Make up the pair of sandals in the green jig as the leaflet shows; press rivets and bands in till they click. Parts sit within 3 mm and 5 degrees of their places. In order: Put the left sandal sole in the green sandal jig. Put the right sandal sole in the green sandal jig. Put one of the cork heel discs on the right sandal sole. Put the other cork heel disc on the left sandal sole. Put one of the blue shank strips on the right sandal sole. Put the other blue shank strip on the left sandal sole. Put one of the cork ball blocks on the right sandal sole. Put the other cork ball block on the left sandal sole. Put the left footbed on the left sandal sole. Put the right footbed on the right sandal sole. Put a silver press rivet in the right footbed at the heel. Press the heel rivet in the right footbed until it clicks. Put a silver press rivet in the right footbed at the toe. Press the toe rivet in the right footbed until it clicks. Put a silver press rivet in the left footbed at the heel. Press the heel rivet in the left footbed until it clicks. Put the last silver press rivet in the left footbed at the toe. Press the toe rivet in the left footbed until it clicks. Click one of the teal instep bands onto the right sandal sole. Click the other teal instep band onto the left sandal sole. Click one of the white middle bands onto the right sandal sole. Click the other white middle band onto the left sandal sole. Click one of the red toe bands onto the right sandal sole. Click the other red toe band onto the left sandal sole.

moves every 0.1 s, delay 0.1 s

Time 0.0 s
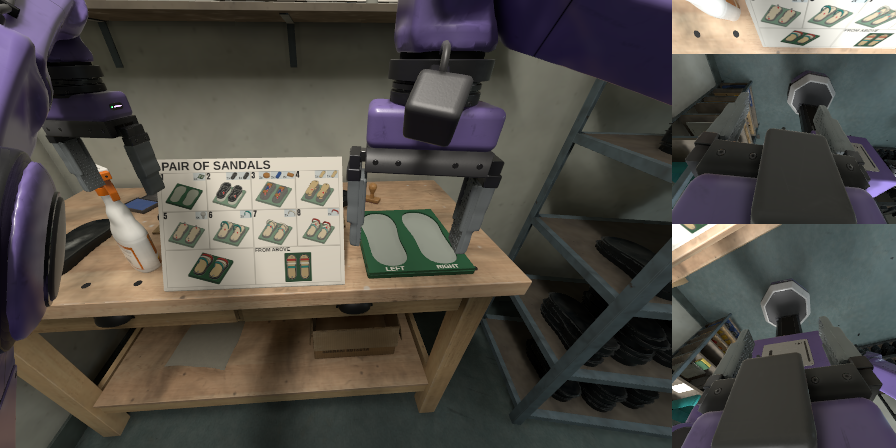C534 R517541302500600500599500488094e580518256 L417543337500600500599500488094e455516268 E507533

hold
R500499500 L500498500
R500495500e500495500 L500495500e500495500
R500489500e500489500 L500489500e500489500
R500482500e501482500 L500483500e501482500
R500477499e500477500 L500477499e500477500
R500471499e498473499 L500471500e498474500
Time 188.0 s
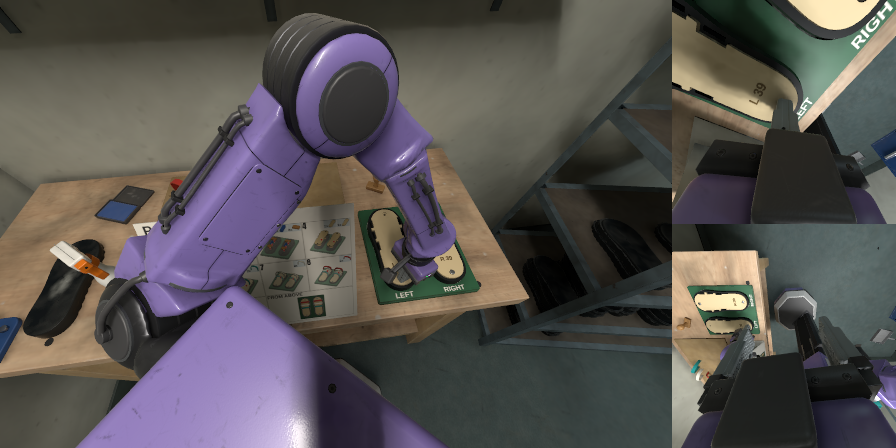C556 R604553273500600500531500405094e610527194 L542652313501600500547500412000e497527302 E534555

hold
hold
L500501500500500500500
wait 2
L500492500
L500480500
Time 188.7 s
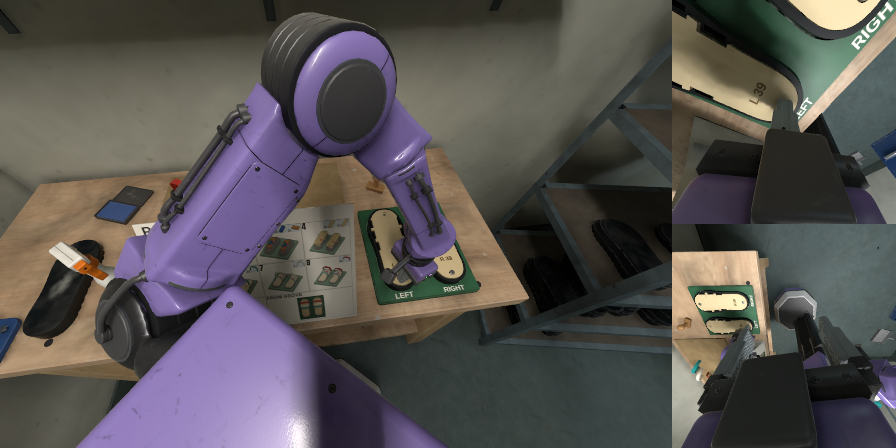C556 R604553273500600500531500405094e610527194 L541652312500600500548500412000e496527302 E534555

L500462500
L500448499
L499438499
L498435500
L495435505500498500500
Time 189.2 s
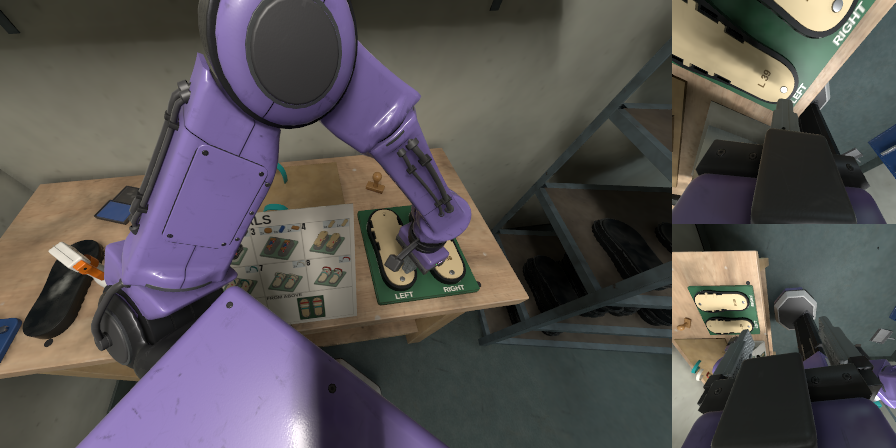C556 R604553273499600500531500405094e610527194 L541632312501600500548500412000e485516299 E534555

L489439512500496500527
L478455525499491501500
L467472538499487501500
L458488547499484501500e467495512
L455495551500483500500e469498513
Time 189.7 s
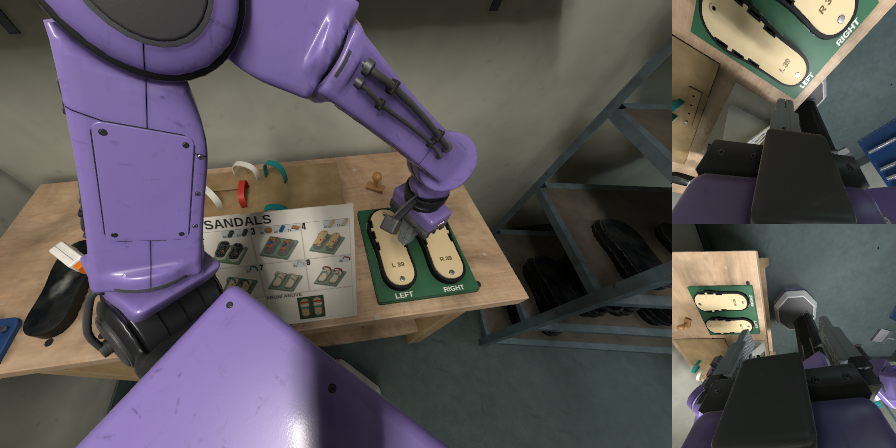C556 R604553273499600500531500405094e610527194 L532614323501600500559499419027e469509298 E534555

L453499551500482500500e471499513
L452500550500482500500e474500511
L450500546500482501500e475500508
L447500542501481501500e474500506
L443500537501481501500e473499502
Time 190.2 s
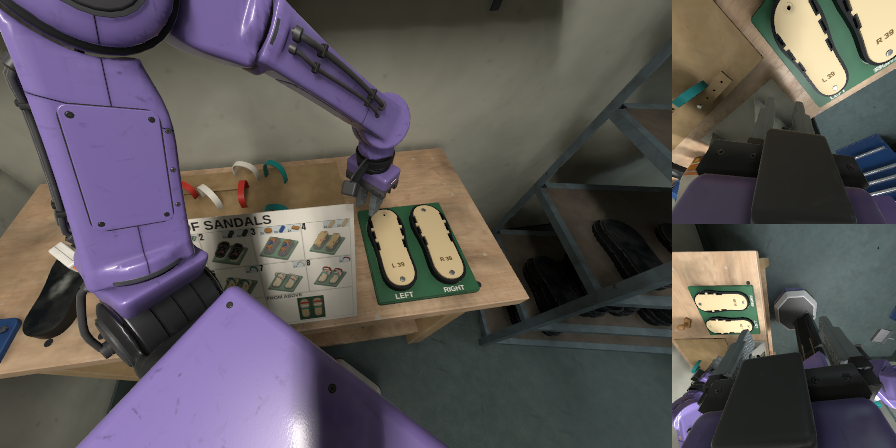C556 R604553273499600500531500405094e610527194 L511614343501600499577499437027e457508302 E534555

L440500533501481501500
L436500526500481500500
L435499520500480500500
L433500512500481501500e477493484
L432500506500481501500e508487471
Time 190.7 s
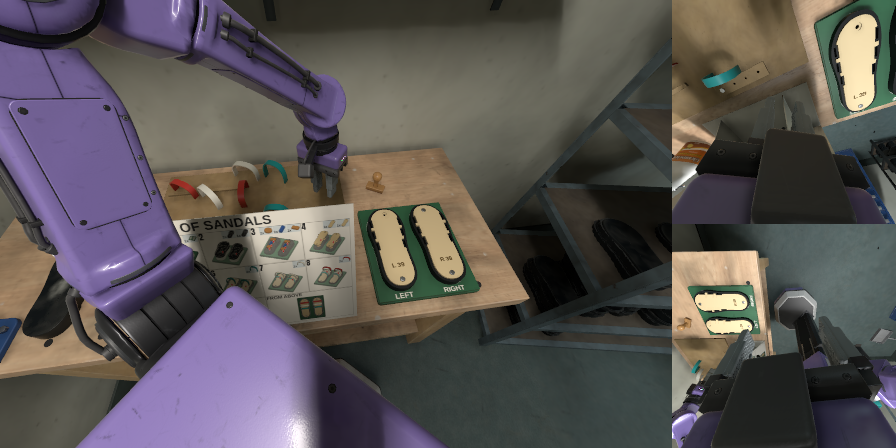C556 R604553273499600500531500405094e610527194 L486614353501600500592499461027e445507300 E534555

L431500502500482501500e532485465
L431498500501482501500e540488468
L433498499501482501500e529493478
L434501498501483501500e520498490
L441512498501485501500e516503504
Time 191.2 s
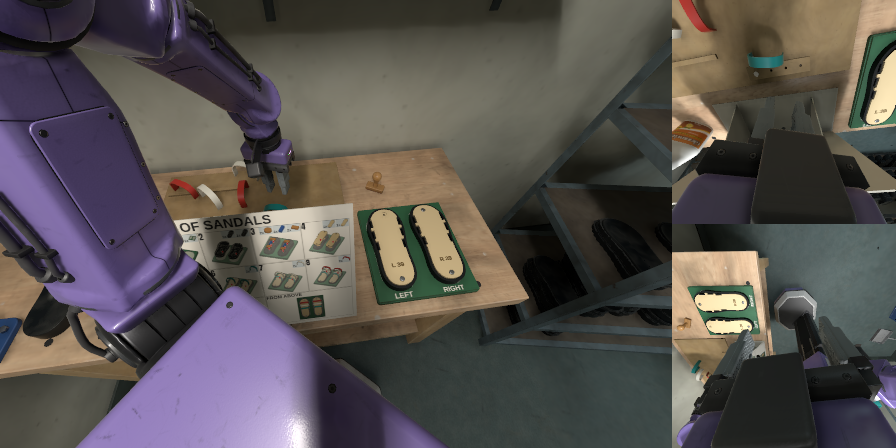C556 R604553273499600500531500405094e609527194 L457614353501600500599499485027e454503290 E534555

L452524499500488501500e515507518
L470537499500492501500e509511529
L485545500e503514536
L495547500
L498544500
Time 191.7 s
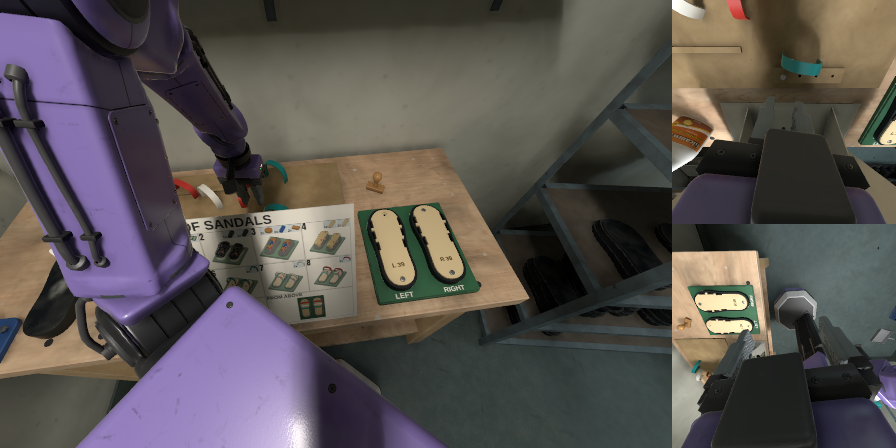C556 R604553273499600500531500405094e610527194 L445628352501600500600499497027e457508301 E534555

L499536500
L499526499
L500514499
L500506499
hold
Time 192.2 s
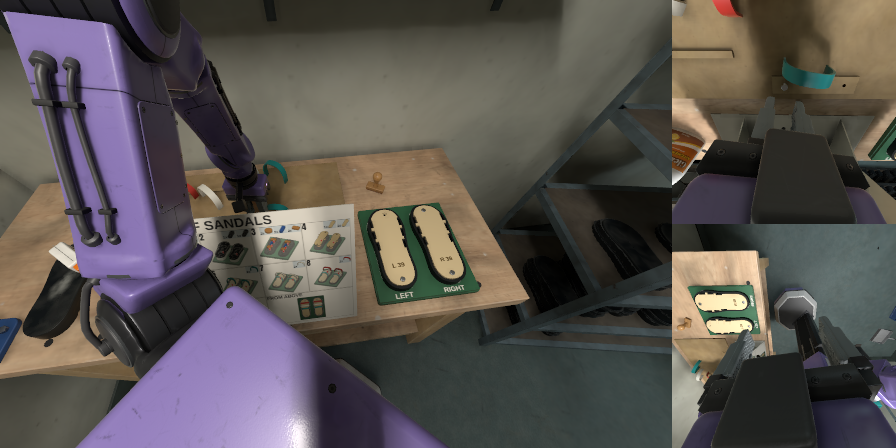C556 R604553273500600500531500405094e610527194 L444638352500600500600500497027e455512309 E534555

hold
hold
hold
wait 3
L501508500
L501518501
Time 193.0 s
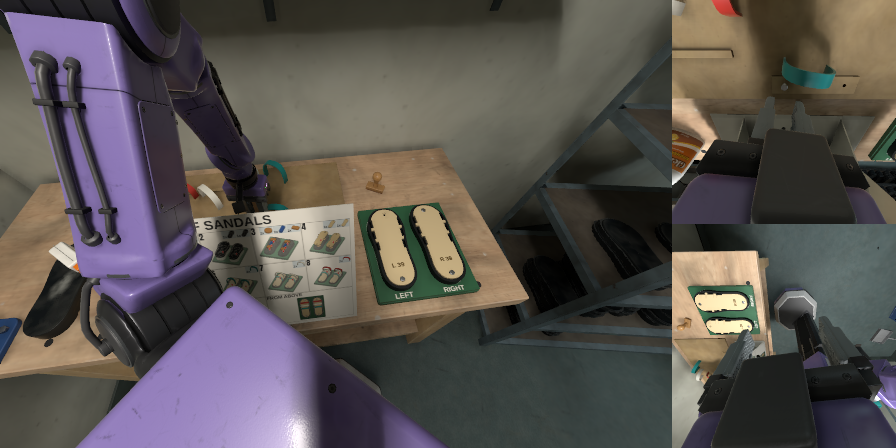C556 R604553273500600500531500405094e610527194 L444639352500600501600500497027e455512309 E534555

L501531501
L500538500
L500537500
L500532500
L500524500
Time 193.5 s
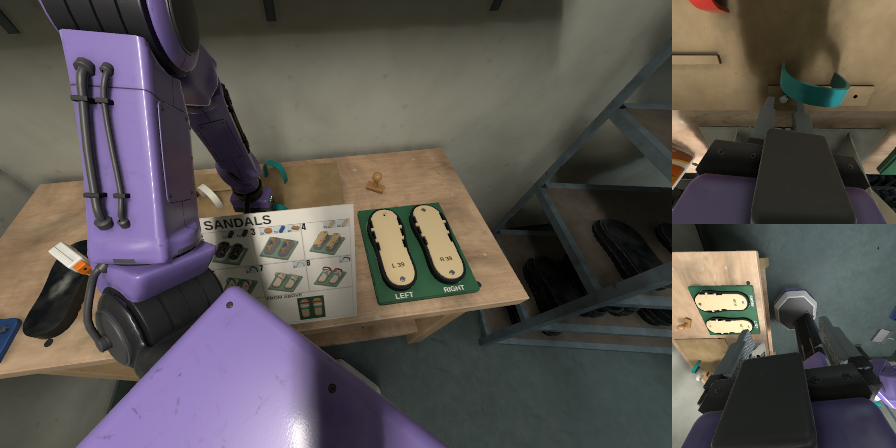C556 R604553273500600500531500405094e610527194 L445651352500600500600500496027e453519317 E534555

L500518499
L500510499
hold
hold
hold
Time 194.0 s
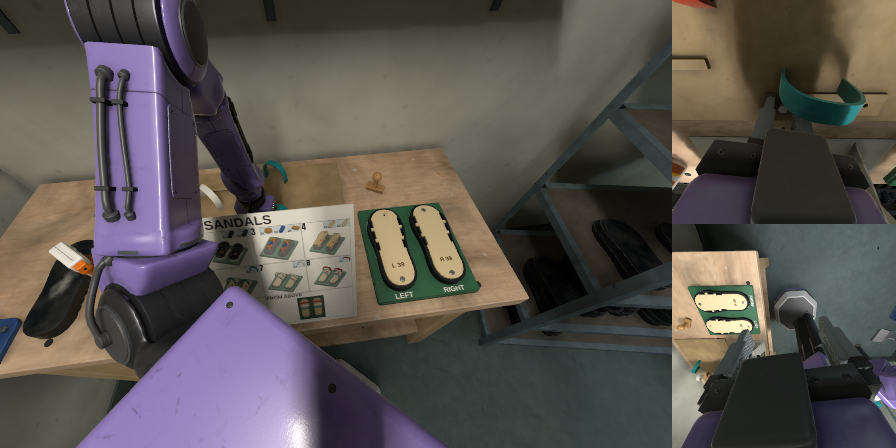C556 R604553273500600500531500405094e610527194 L445657352500600500600500497027e452524323 E534555

L500500500500500500494
hold
L500500500500500500494
hold
L500500500500500500494
hold
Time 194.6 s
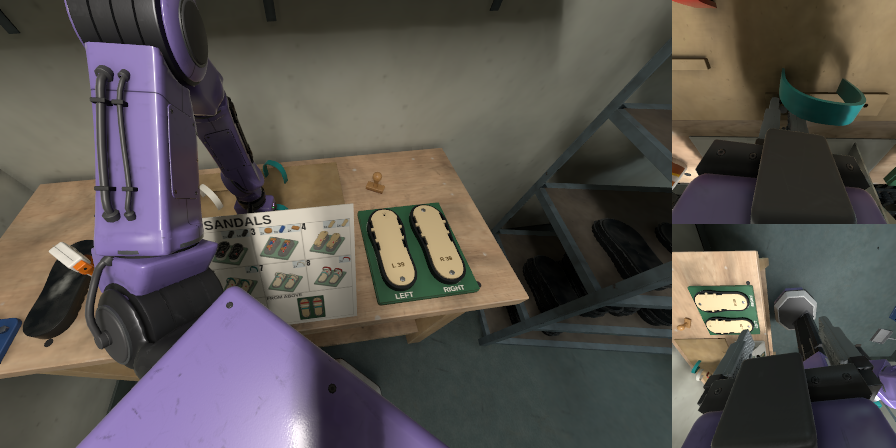C556 R604553273500600500531500405094e610527194 L445657352500600500600500497012e452524323 E534555

L500500500500500500496
hold
L500500500500500500496
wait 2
L500490500
L500478500
L500460500
L501447502
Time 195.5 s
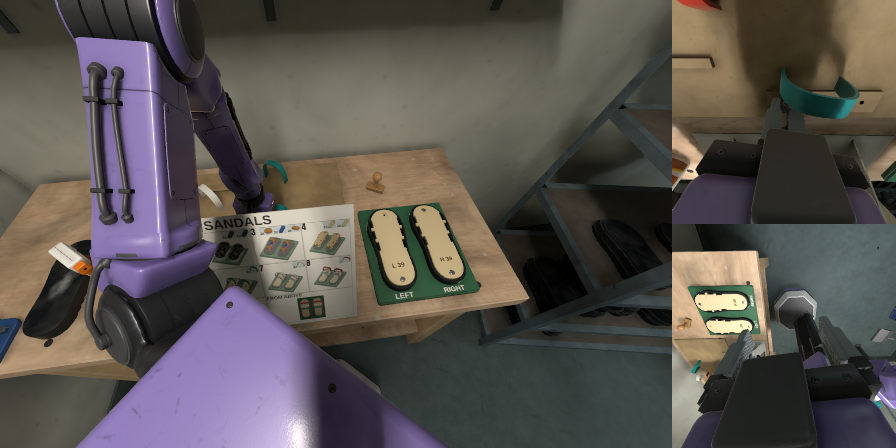C556 R604553273500600500531500405094e610527194 L445651352500600501600500496012e453520318 E534555

L505439509
L511440520
L518454535
L525470549
L530488558
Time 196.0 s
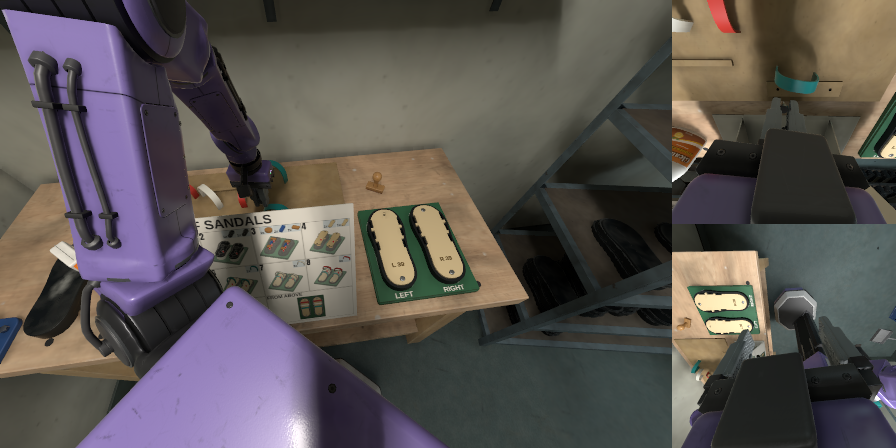C555 R604553273500600500531500405094e610527195 L449630362500600500600500497012e459512308 E534555

L533499562e521526530
L538506558e522531531
L544508552
L553509540
L560509527501499500500
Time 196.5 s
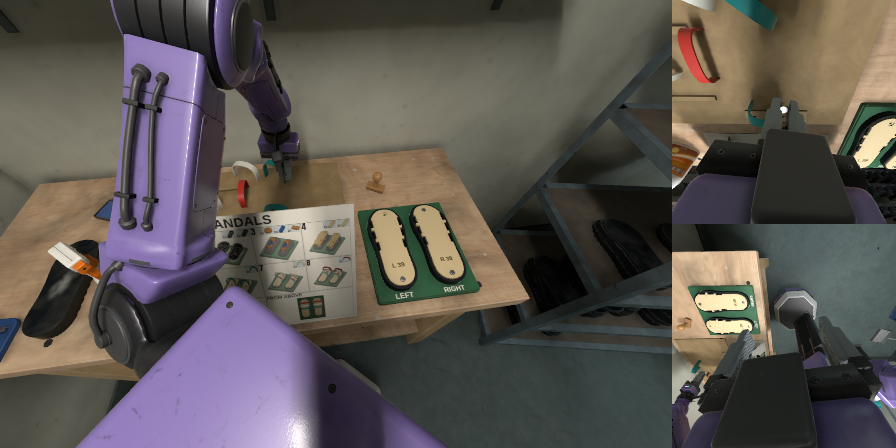C556 R604553273500600500531500405094e610527194 L465631384500600500600500497012e468523319 E534555

L565510510
L567510495
L567510482
L565509474
L564509471
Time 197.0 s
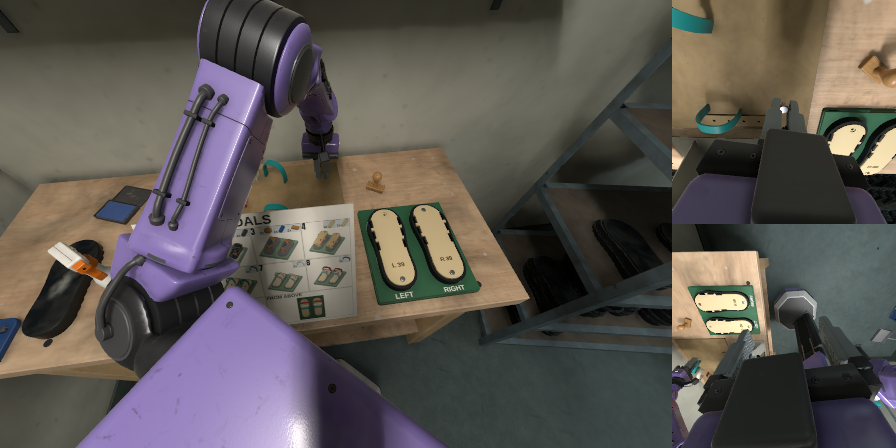C556 R604553273500600500531500405094e609527194 L492635384500600500600500497012e482529318 E534555

L563509470
L563509471
L562510471
L561510471e520508489
L559510471e512508496
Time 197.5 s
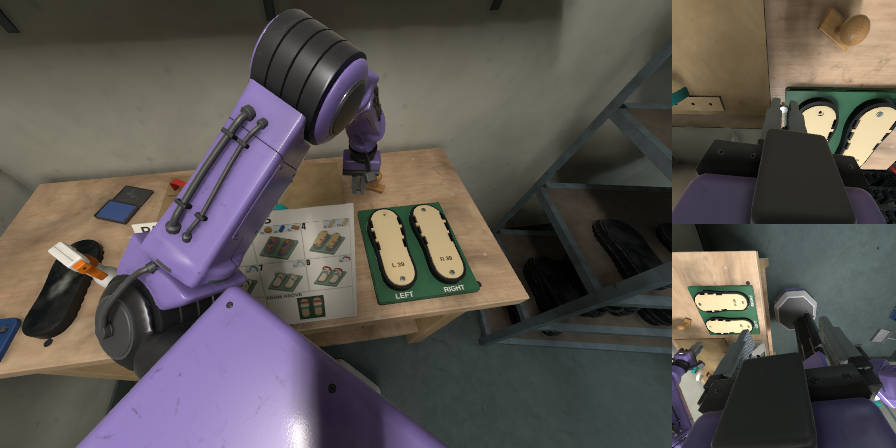C556 R604553273500600500531500405094e609527194 L519639372499600500600501497012e494532311 E534555

L551510476e507509501
L541513481e506511503
L525516489e504512506
L513516494e502510508
L504512498
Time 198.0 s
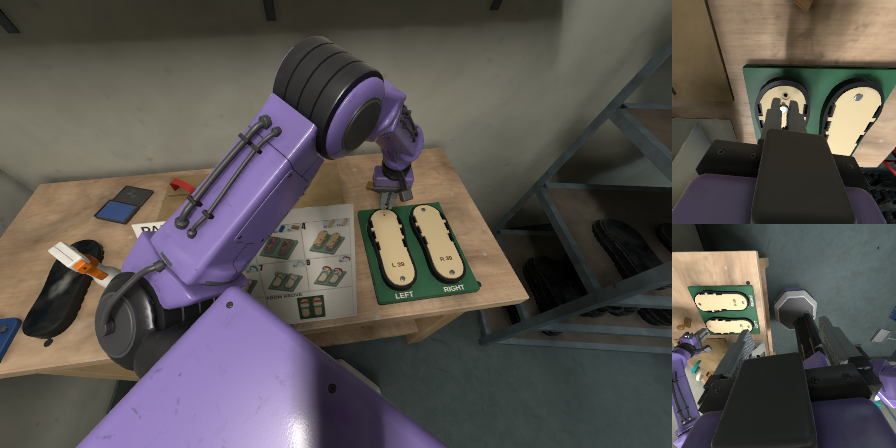C556 R604553273500600500531500405094e609527194 L535645365500600500600500497012e496536312 E534555

hold
hold
hold
hold
hold
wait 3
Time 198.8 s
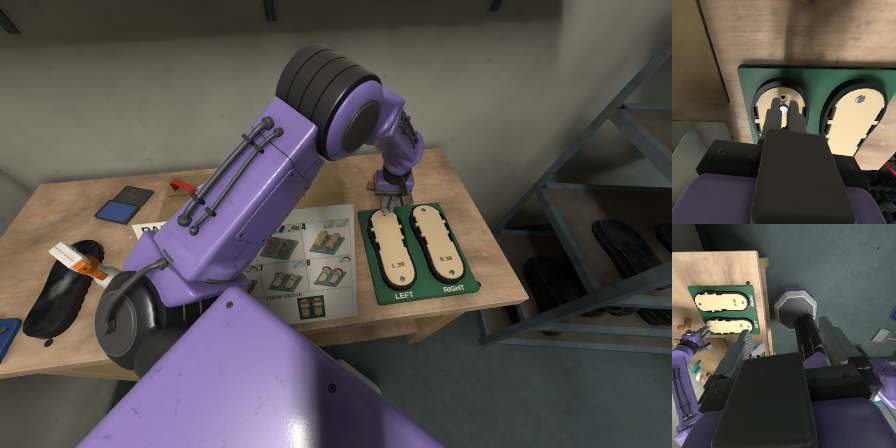C556 R604553273500600500531500405094e610527194 L535646364500600500600500497012e496537313 E534555

L499506500
L499511501
L498514501
L499513501
L499511500
L500509500
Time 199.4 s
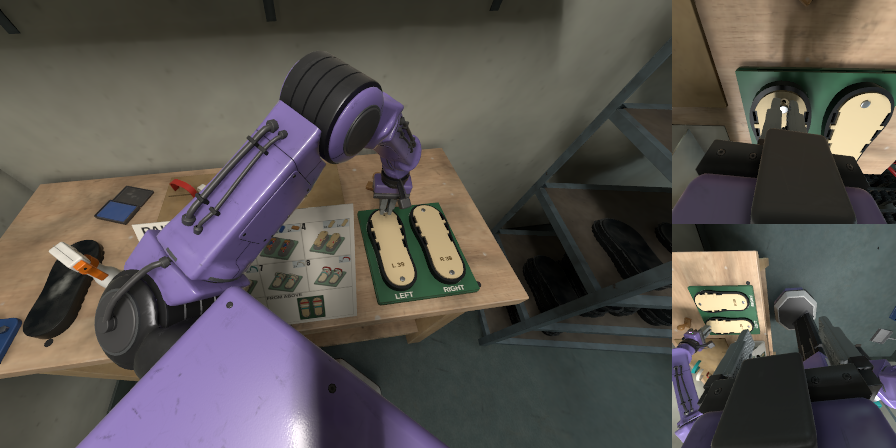C556 R604553273500600500531500405094e610527194 L534651364500600500600500497012e497540314 E534555

L500506500
hold
hold
hold
hold
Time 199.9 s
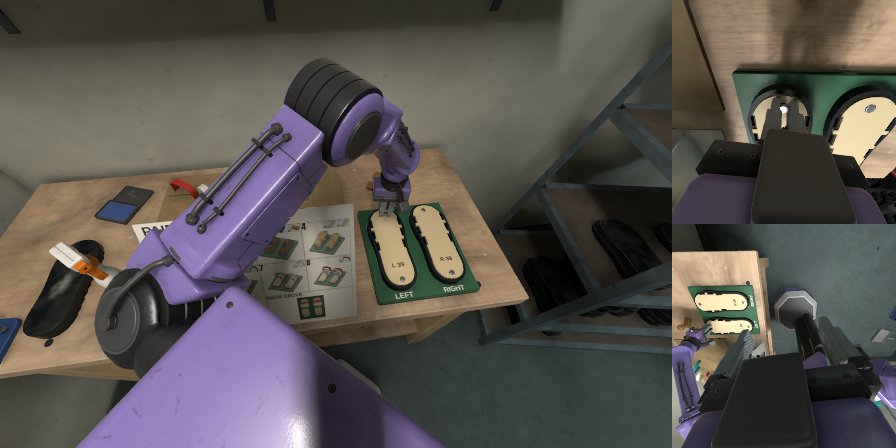C556 R604553273500600500531500405094e610527194 L535653365500600500600500497012e497541315 E534555

L500500500500500500510
L500500500500500500509
hold
hold
L500498500
L500495499
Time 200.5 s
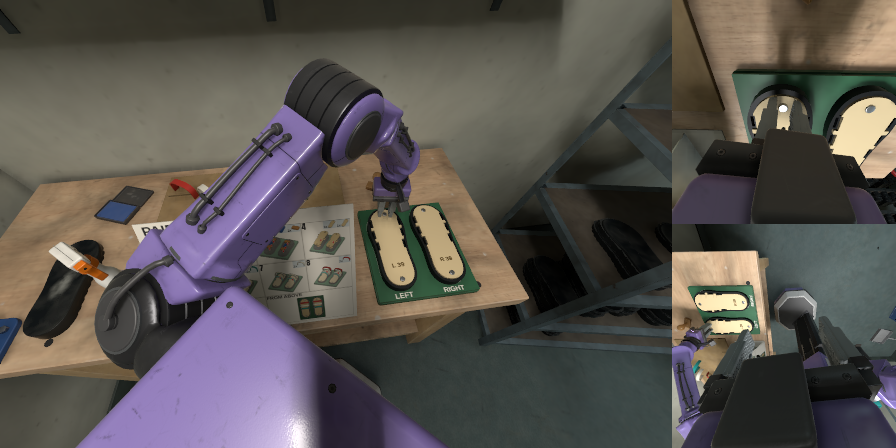C556 R604553273500600500531500405094e610527194 L535653365500600500600500497021e497541315 E534555

L500493499500500500494
hold
L499498500500500500495
hold
L500500501500500500497
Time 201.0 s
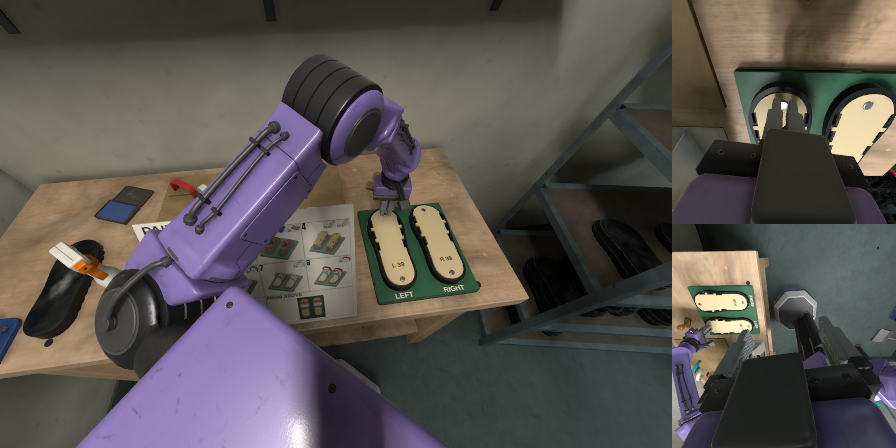C556 R604553273500600500531500405094e610527194 L535651364500600500600500497009e497540314 E534555

hold
L500500500500500500497
hold
L500503500
L500509500
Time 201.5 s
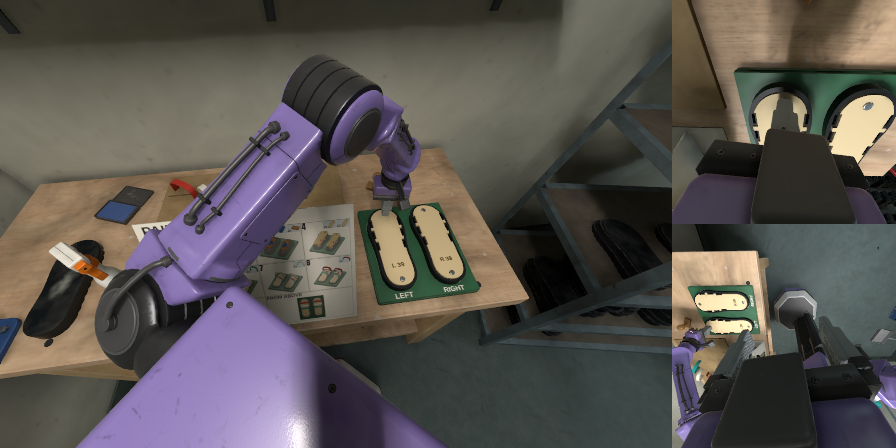C556 R604553273500600500531500405094e610527194 L535651365500600500600500497000e497540314 E534555

L500515500
L499517500
L499517500
hold
L499515500
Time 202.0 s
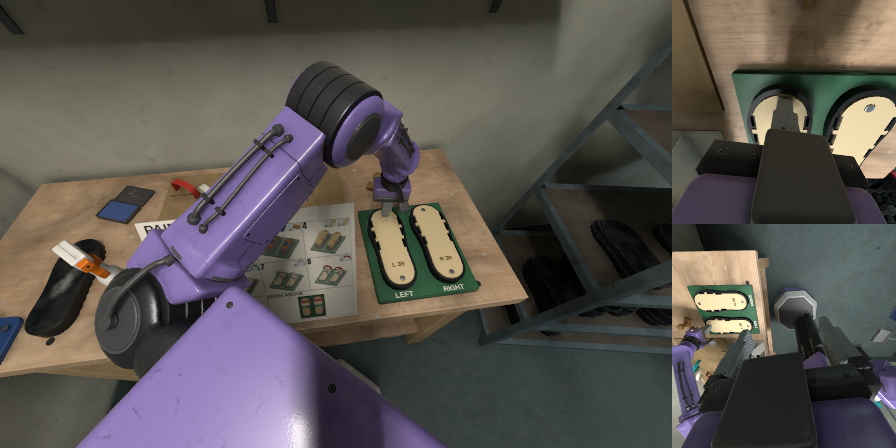C555 R604553273500600501531501405094e610528196 L535653366501600502600499497000e498542317 E534555

L499510500
L499506500
L499503500
L499502500
hold
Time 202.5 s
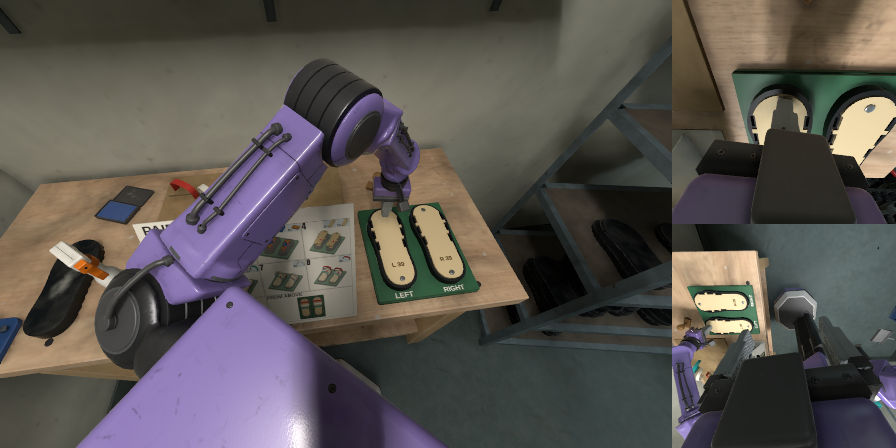C556 R604553273500600500531500405094e610527194 L535652365500600500600500497000e497541315 E534555

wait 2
L499492500
L497483501500498500500
L486473507500494500500
L472471514500489500534
L456476521500484500500
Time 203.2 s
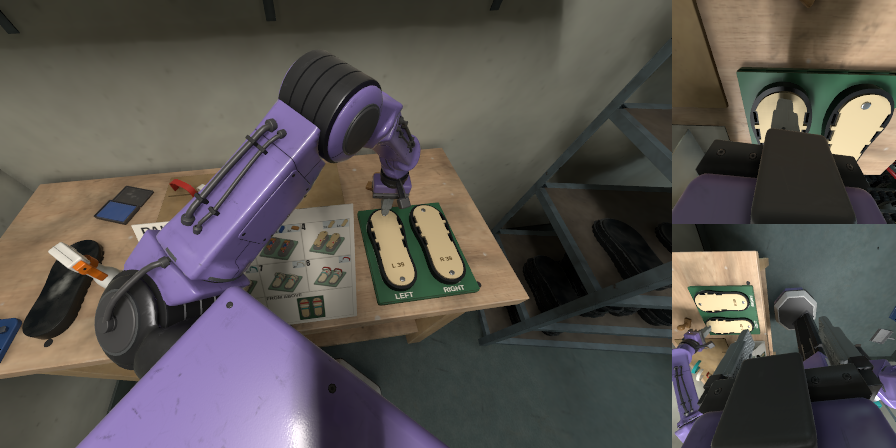C556 R604553273499600500531500405094e609527194 L532647366500600500600500501003e494536313 E534555

L447483525499480500500
L442489528499478500500
L441490530499477500500
L441491529500478500500
L441490529500478500500
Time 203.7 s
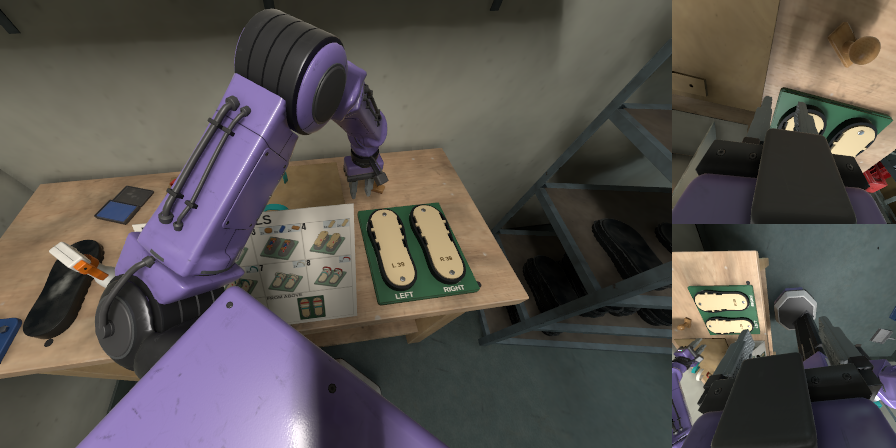C556 R604553273500600500531500405094e610527194 L510640376501600500596500529034e484531318 E534555

L441490528501478500500
L441490529500477501500
L441491529500477501500
L441491530500477501500
L441491529500478500500
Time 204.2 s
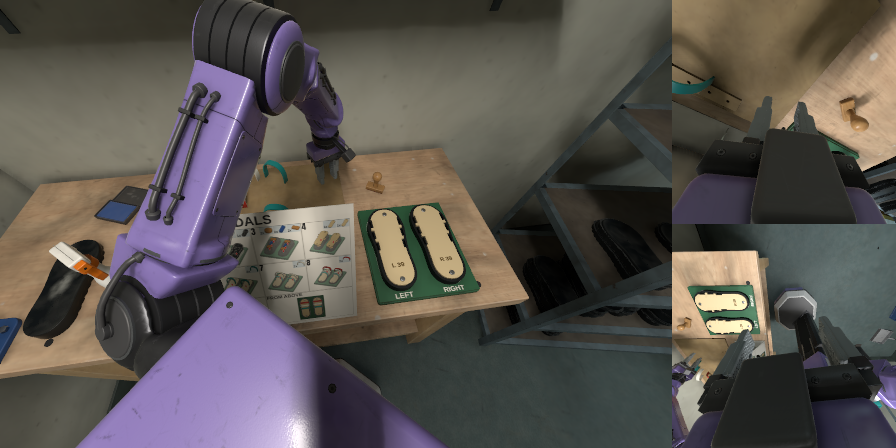C556 R604553273499600500531500405094e610527194 L486636388500600500581500559034e473530323 E534555

L441490529500478500500
L441490529500478500500
L441491529500478501500
L443491528501478501500
L445492527501479500500
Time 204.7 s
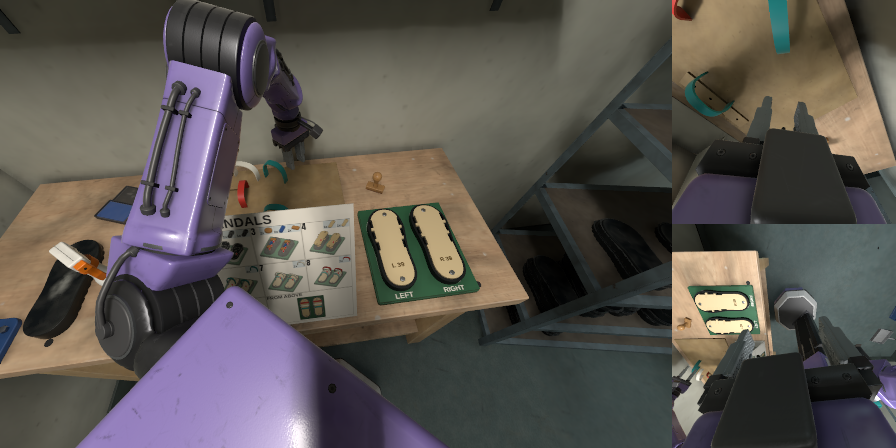C556 R604553273500600500531500405094e610527194 L461632400500600500558500581034e463534329 E534555

L453497523501482500500
L462503519500486500500
L476509512500491501500
L488512506
L497510502
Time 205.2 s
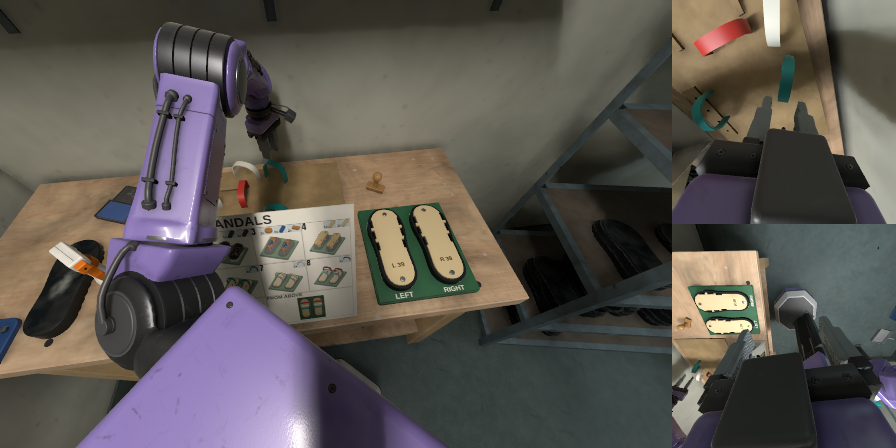C556 R604553273500600500531500405094e610527194 L445632408500600500540500592034e456539333 E534555

hold
hold
hold
hold
hold
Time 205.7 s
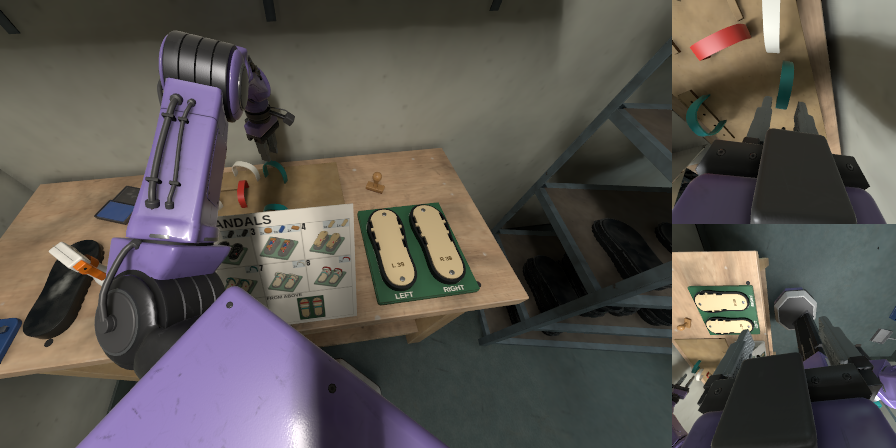C556 R604553273500600500531500405094e610527194 L444634408500600500539500592034e456541334 E534555

hold
hold
hold
L500507500500500499500
L499515500
L499522500
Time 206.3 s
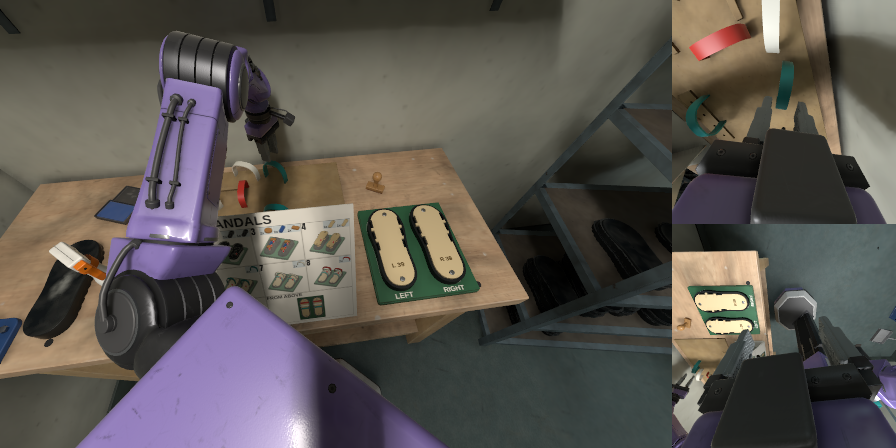C556 R604553273500600500531500405094e610527194 L444635408500600500539500592034e456541335 E534555

L500523500
L500520500
L500516500
hold
hold
